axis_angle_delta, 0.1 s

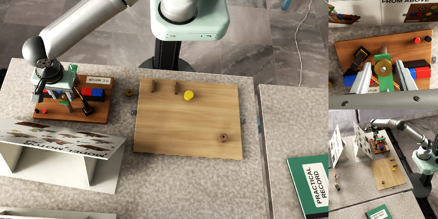R 470 -405 121, 1 0 -100, -15 -99 0, 40. Base. Camera 911 -157 923, -43 8 -90, 5 100 6

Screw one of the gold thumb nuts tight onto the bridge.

position: 0.0 0.1 0.0; rotation: 0.00 0.01 1.00 22.5
base: 0.0 0.0 0.0
